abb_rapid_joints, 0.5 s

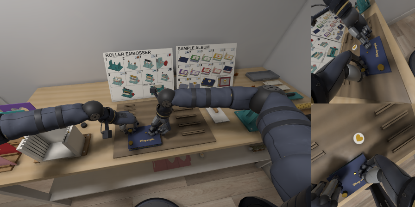R joints 78 36 -94 107 83 -75 143, 444 -47 48, -23 68 -70, 23 -66 -72, 0, tips 16 43 124, 24 52 125, 5 46 122, -10 41 60, -21 40 55. L joints 82 41 -102 109 80 -39 -3, 469 51 48, 0 1 -100, -32 95 1, 7, tips 19 -37 124, 23 -56 125, 6 -63 126, -9 -41 58, -21 -40 52. Torso joints 662. Base. Head -10 46. Camera 128 -14 575, 69 -12 -72, -17 -98 0
T_ROB_R: MoveAbsJ [78.3,35.9,-94.2,107.5,82.9,-75.3,142.9], vmax, fine, tool0;
T_ROB_R: g_MoveTo 0.0;
T_ROB_R: Set_thumb [16.5,42.6,124.2];
T_ROB_R: Set_index [24.0,52.0,125.0];
T_ROB_R: Set_middle [5.3,46.4,122.1];
T_ROB_R: Set_ring [-9.9,41.3,60.4];
T_ROB_R: Set_little [-21.5,40.3,54.8];
T_ROB_L: MoveAbsJ [82.2,41.3,-101.9,108.7,80.5,-39.2,-3.0], vmax, fine, tool0;
T_ROB_L: g_MoveTo 7.4;
T_ROB_L: Set_thumb [19.3,-36.9,124.1];
T_ROB_L: Set_index [23.4,-56.0,124.8];
T_ROB_L: Set_middle [5.7,-62.6,125.9];
T_ROB_L: Set_ring [-9.4,-40.7,57.6];
T_ROB_L: Set_little [-21.4,-40.5,52.5];
Set_torso [661.6];
Set_base [0.0,0.0,0.0];
Set_head [-10.0,45.8];

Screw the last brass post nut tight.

T_ROB_R: MoveAbsJ [78.1,36.1,-94.3,107.3,83.0,-75.2,142.5], vmax, fine, tool0;
T_ROB_R: Set_thumb [16.3,45.8,122.4];
T_ROB_R: Set_index [23.4,50.1,124.3];
T_ROB_R: Set_middle [6.0,51.4,125.1];
T_ROB_R: Set_ring [-10.0,41.5,60.2];
T_ROB_R: Set_little [-21.0,40.3,54.4];
T_ROB_L: MoveAbsJ [79.4,31.7,-95.3,87.9,116.6,-63.7,-72.1], vmax, fine, tool0;
T_ROB_L: g_MoveTo 0.0;
T_ROB_L: Set_thumb [11.7,-42.4,122.1];
T_ROB_L: Set_index [23.3,-55.0,124.3];
T_ROB_L: Set_middle [5.7,-56.4,122.9];
T_ROB_L: Set_ring [-10.4,-41.7,56.6];
T_ROB_L: Set_little [-21.3,-41.3,51.0];
Set_torso [660.7];
